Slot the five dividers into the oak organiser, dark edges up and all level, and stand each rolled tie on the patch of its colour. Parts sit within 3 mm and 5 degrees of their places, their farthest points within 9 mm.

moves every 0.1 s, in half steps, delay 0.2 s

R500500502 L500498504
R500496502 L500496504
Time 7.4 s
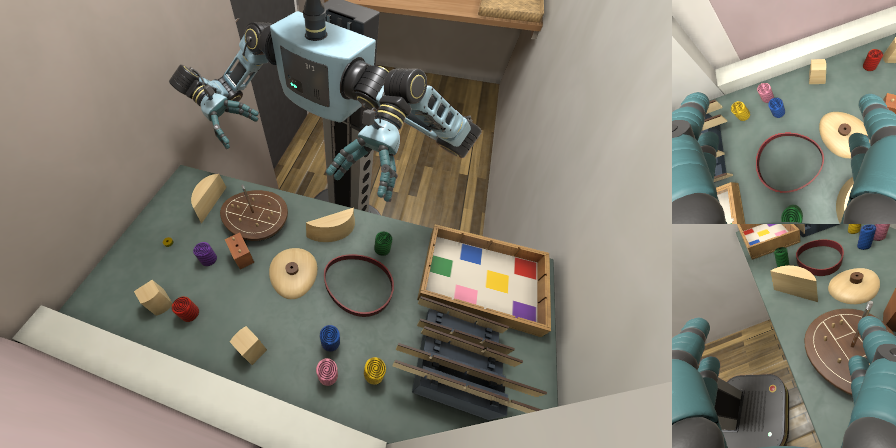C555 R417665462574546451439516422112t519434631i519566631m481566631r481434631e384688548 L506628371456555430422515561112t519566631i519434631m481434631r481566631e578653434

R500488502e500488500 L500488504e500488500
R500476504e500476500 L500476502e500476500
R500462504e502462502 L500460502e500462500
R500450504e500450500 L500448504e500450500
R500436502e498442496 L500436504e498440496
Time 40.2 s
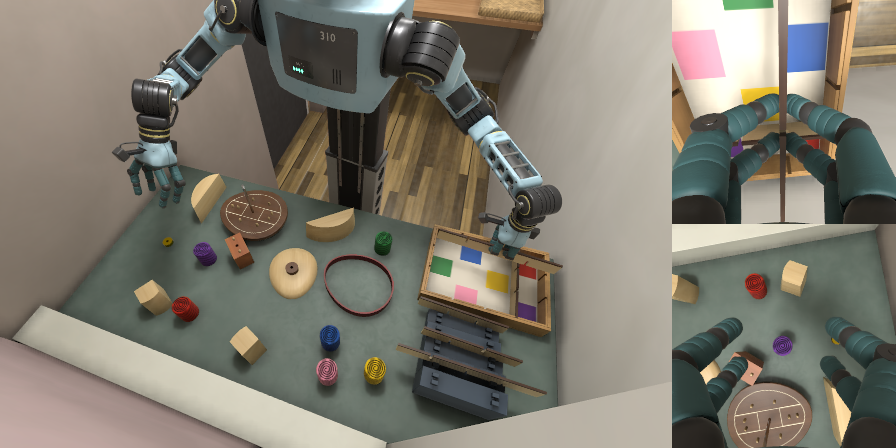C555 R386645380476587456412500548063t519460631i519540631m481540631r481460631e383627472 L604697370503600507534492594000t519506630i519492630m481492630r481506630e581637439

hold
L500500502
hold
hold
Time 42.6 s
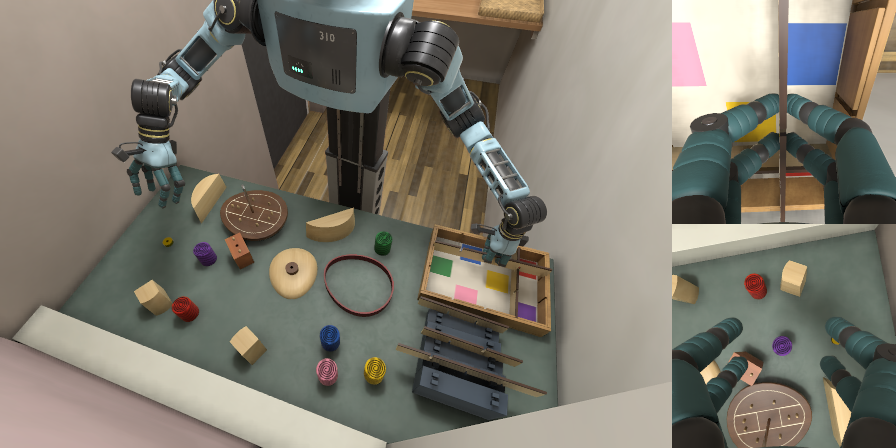C555 R386645380476587456412500548063t519460631i519540631m481540631r481460631e383627473 L604711371502600504533496594000t519506630i519492630m481492630r481506630e577640438

L502532502
L502524500
hold
hold
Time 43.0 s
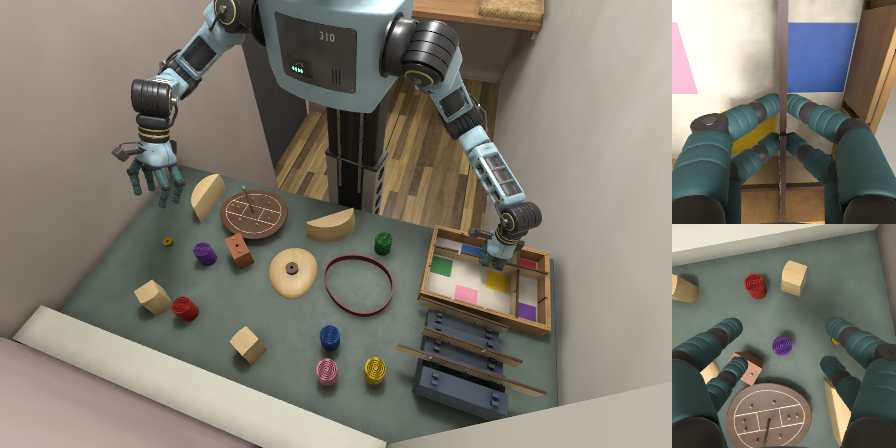C555 R386645380476587456412500548063t519460631i519540631m481540631r481460631e383627472 L604716371502600504533496594000t519506630i519492630m481492630r481506630e577640437

L500504502
hold
hold
Lt500482490i500530479m500530479r500471480
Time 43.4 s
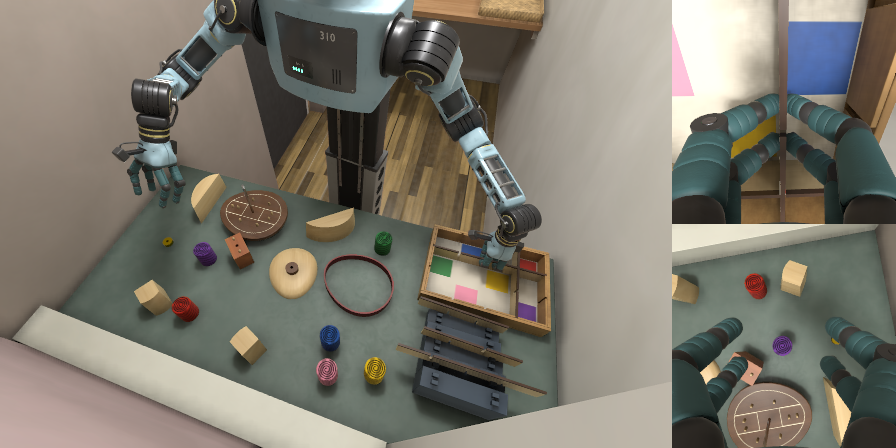C555 R386645380476587456412500548063t519460631i519540631m481540631r481460631e383627472 L604717371502600504533496594000t519506630i519492630m481492630r481506630e577641437

Lt500494497i500511495m500511495r500489495
Lt500501500i500499500m500499500r500501500
Lt500503500i500497500m500497500r500503500
Lt500504500i500495500m500495500r500505500
hold
Lt500503500i500498500m500498500r500503500
Lt500503500r500503500
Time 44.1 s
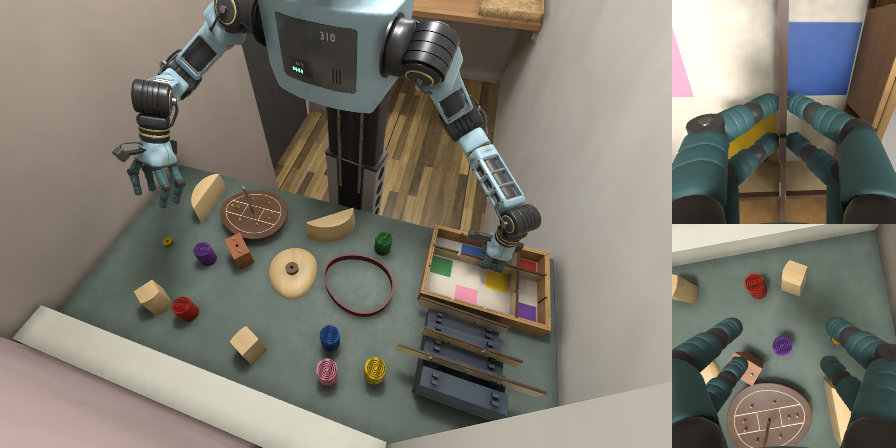C555 R386645380476587456412500548063t519460631i519540631m481540631r481460631e383627472 L604717371502600504533496594007t519510630i519487630m481488630r481510630e577641437

Li500499500m500499500
Lt500502501m500499501
L500498502t500502501i500499501r500502501
L500488502
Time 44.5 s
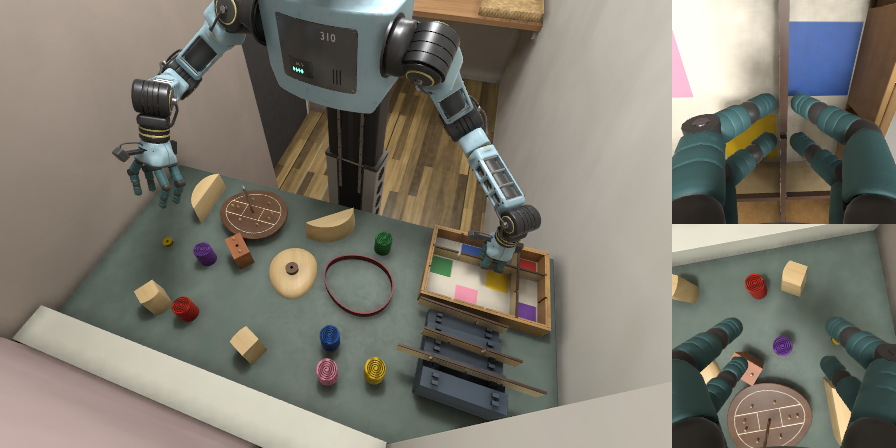C555 R386645380476587456412500548063t519460631i519540631m481540631r481460631e383627472 L604717371502600504533496594012t519514631i519486630m481486631r481514630e577641437

L500472502
L500442500
L498414498
L492394484
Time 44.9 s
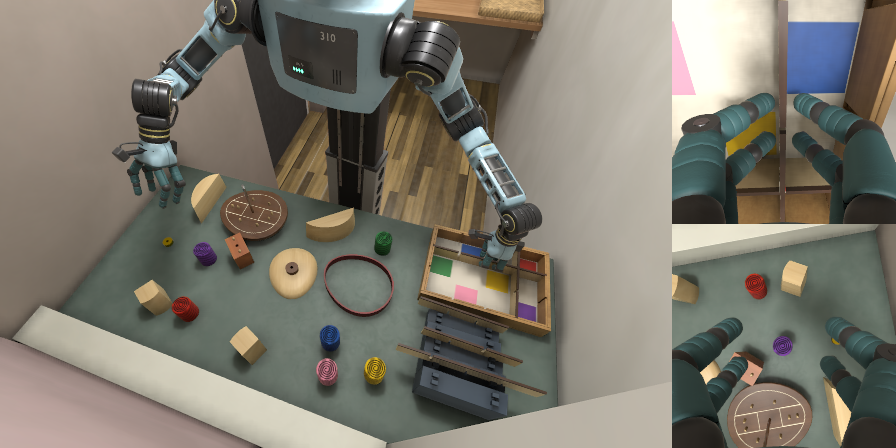C555 R386645380476587456412500548063t519460631i519540631m481540631r481460631e383627472 L604714371502600504533496594014t519515631i519485631m481485631r481515631e577640438

L483386468498500502500
L467392439496500502500
L455406415494500504500
L444428393492502504500
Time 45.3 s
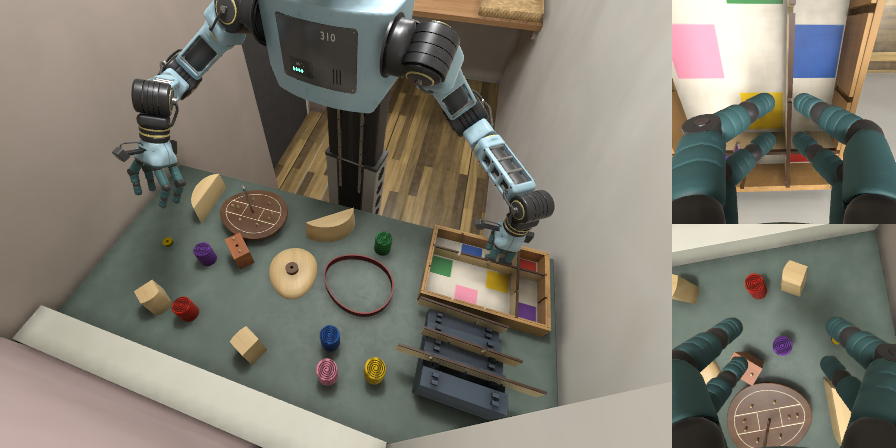C555 R386645380476587456412500548063t519460631i519540631m481540631r481460631e383627472 L602697366502600503533497594014t519515631i519485631m481485631r481515631e580638438

L436448377492502504500
L430466369490502504500
L426478363490502504500
L426484361488502506500
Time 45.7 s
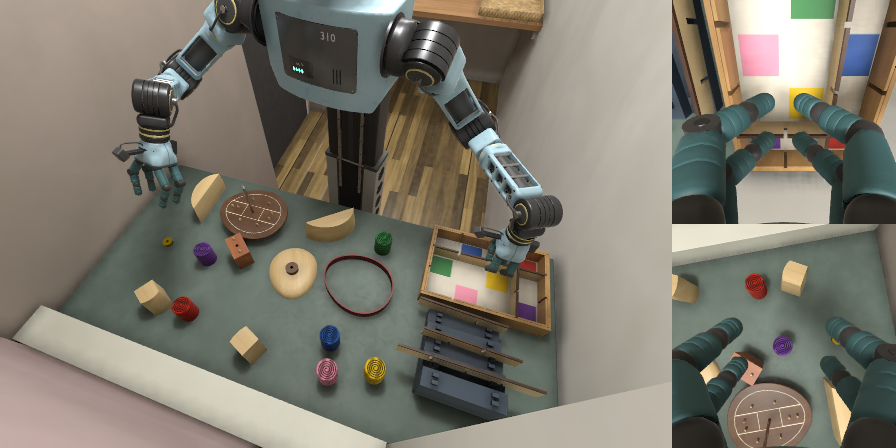C555 R386645380476587456412500548063t519460631i519540631m481540631r481460631e383627472 L593688348500600499534501594014t519515631i519485631m481485631r481515631e582640424

L426488361488502506500
L428492365488502504500
L432498373488502504500
L438508387490502504500
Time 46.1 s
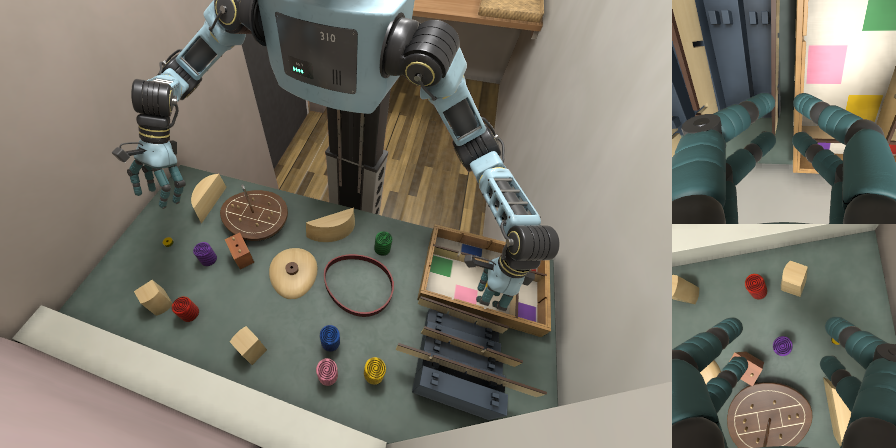C555 R386645380476587456412500548063t519460631i519540631m481540631r481460631e383627473 L581686326497600494534507594014t519515631i519485631m481485631r481515631e580641405

L448520403490502504500
L463538433
L479552464
L490558486
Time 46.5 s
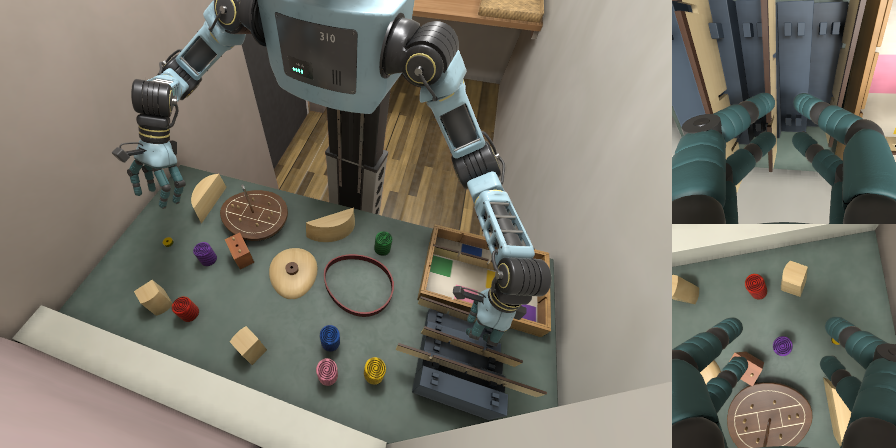C555 R386645380476587456412500548063t519460631i519540631m481540631r481460631e383627473 L572688309496599489535511593014t519515631i519485631m481485631r481515631e575640392

L496556498
L498548502
L498540504
L500526502
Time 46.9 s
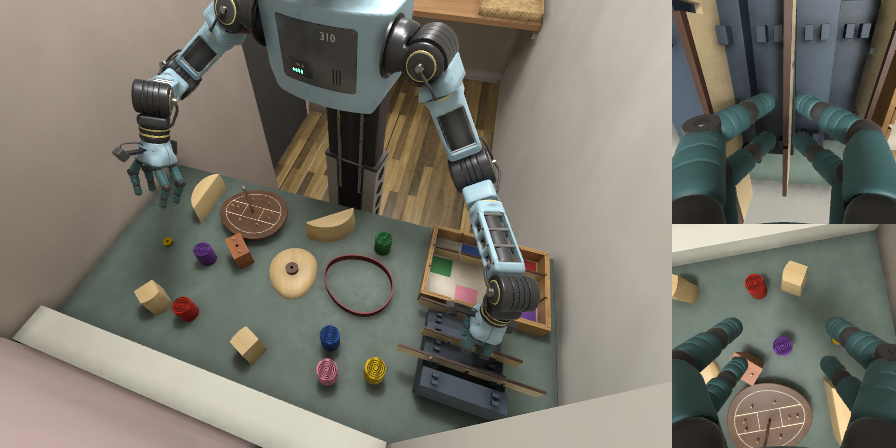C555 R387645380476587456412500548063t519460631i519540631m481540631r481460631e383627473 L571697307495599488535513593014t519515631i519485631m481485631r481515631e572640390

hold
hold
hold
hold
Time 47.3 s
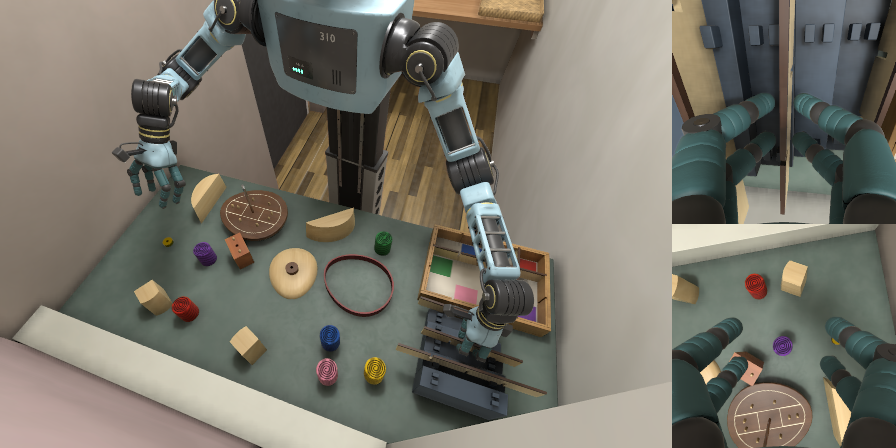C555 R386645380476587456412500548063t519460631i519540631m481540631r481460631e383627473 L571701307495599488535513593014t519515631i519485631m481485631r481515631e572641390

Lt500495500i500506500m500506500r500494500
hold
Lt500495500i500506500m500506500r500494500
Lt500495500i500506500m500506500r500494500
Lt500495500i500506500m500503500r500499500
Lt500490495i500516492m500516492r500484492
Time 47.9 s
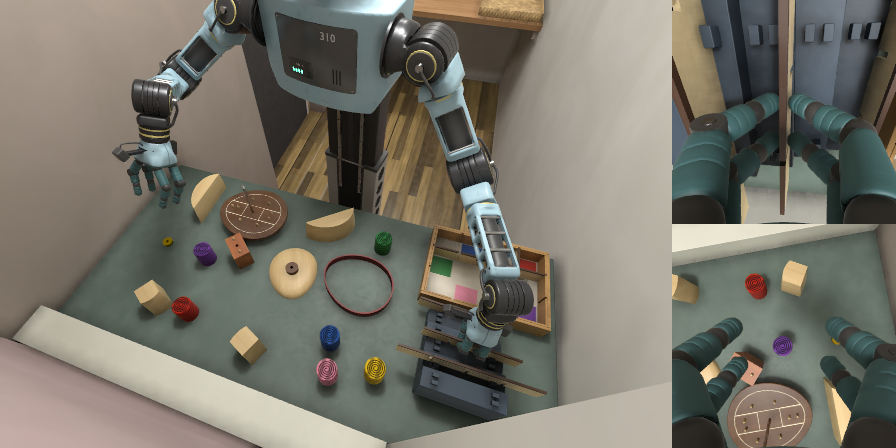C555 R386645380476587456412500548063t519460631i519540631m481540631r481460631e383627473 L571701307495599488535513593004t519510631i519490632m481490632r481510632e572641390

Lt500481488i500530480m500530480r500469480
Lt500474481i500539467m500539468r500460468
Lt500474483i500538469m500537470
Lt500475484r500462470
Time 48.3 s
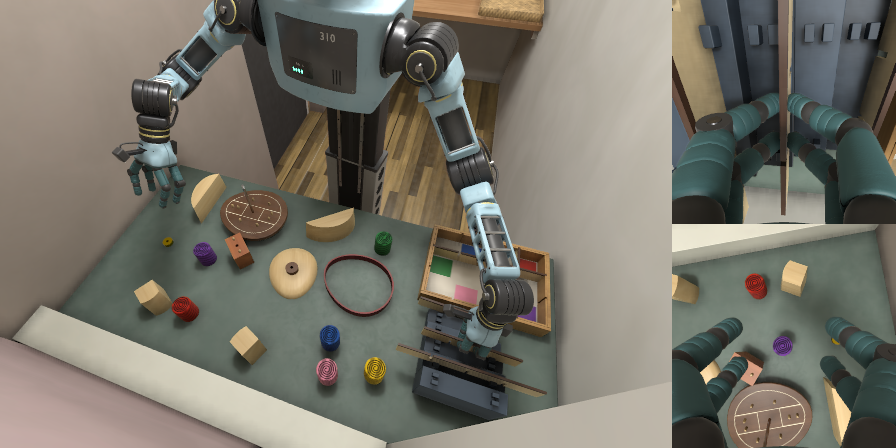C555 R386645380476587456412500548063t519460631i519540631m481540631r481460631e383627473 L571701307495599488535513593000t519508630i519493631m481493631r481508631e572641390

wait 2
L500492502
L500482502
L500462502
L500442504
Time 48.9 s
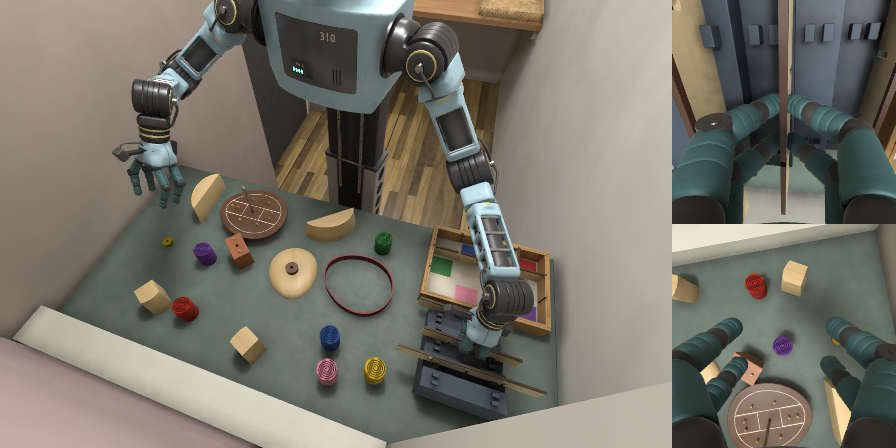C555 R386645380476587456412500548063t519460631i519540631m481540631r481460631e383627473 L571700307495599488535513593000t519507630i519493631m481493631r481508631e572641390

L504418508500506500500
L510400520500514498500e524490508
L523406544502534496500
L541434577502558494500
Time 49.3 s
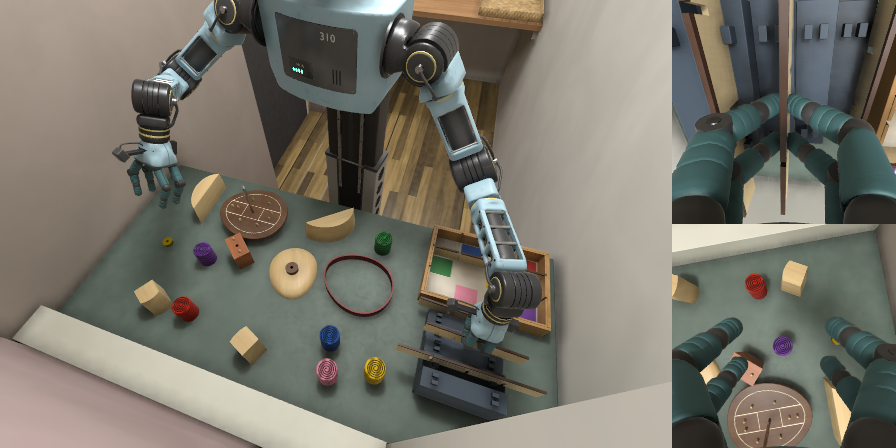C555 R386645380476587456412500548063t519460631i519540631m481540631r481460631e383627473 L571689308495599488538513592000t519507630i519493631m481493631r481508631e575639391

L556466603504580494500
L564492619504594494500
L570506625506600494500
L570512627506602494500
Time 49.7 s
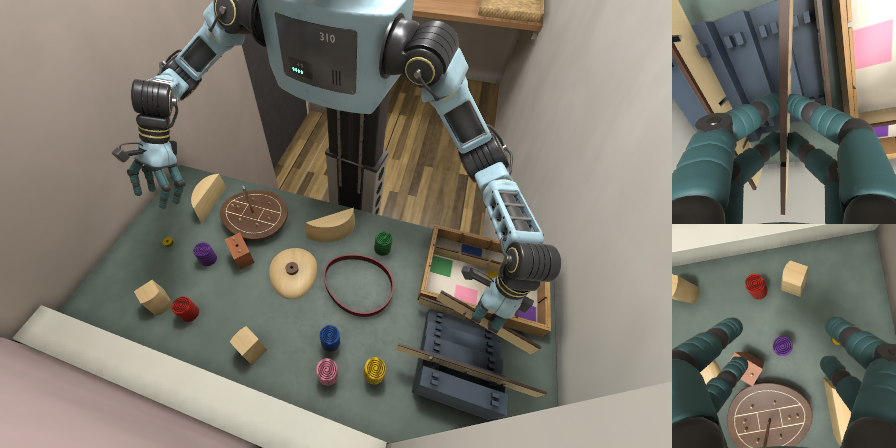C555 R386645380476587456412500548063t519460631i519540631m481540631r481460631e383627473 L579681321495599491568511573000t519507630i519493631m481493631r481508631e584637402

L570516627504604496500
L570520627504604498500
L568528625504600498500
L566538619504594500500
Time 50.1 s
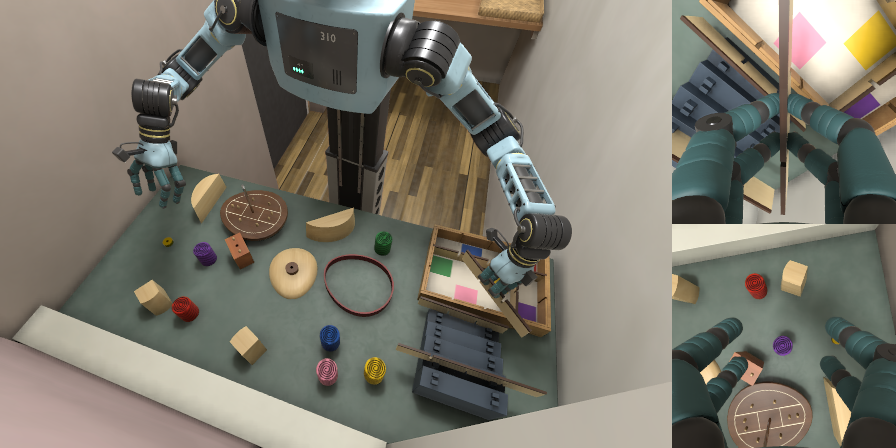C555 R386645380476587456412500548063t519460631i519540631m481540631r481460631e383627473 L590684340493600496596508526000t519507630i519493631m481493631r481508631e592632419

L558552605504582500500
L547568583502566500500t500476485i500537469m500537470
L533570559502548500500e495496532
L519564536500528500500e492506514
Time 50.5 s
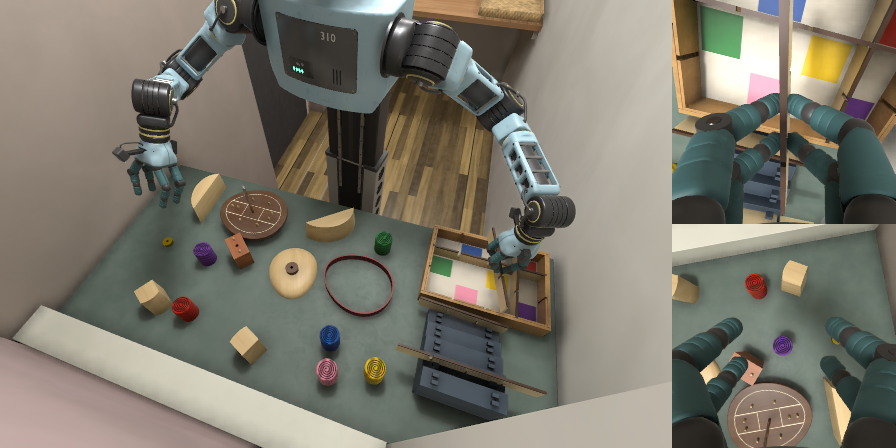C555 R387645380476587456412500548063t519460631i519540631m481540631r481460631e383627472 L599691357492600501598508480000t519508630i519493631m481493631r481508631e595626432

L508546520500514500500
L502526508
hold
hold
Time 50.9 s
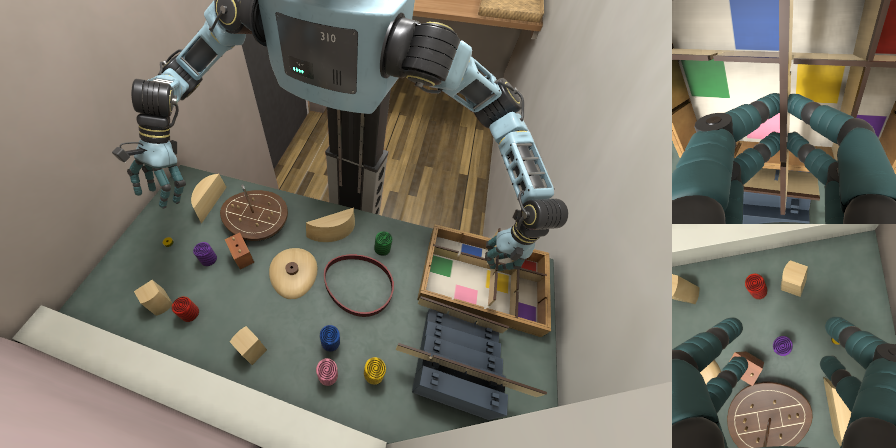C555 R387645380476587456412500548063t519460631i519540631m481540631r481460631e383627472 L601700361492600502594508468000t519508630i519493631m481493631r481508631e593627434

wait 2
L502506502
L502516502500500502500
L502524502
L502526502
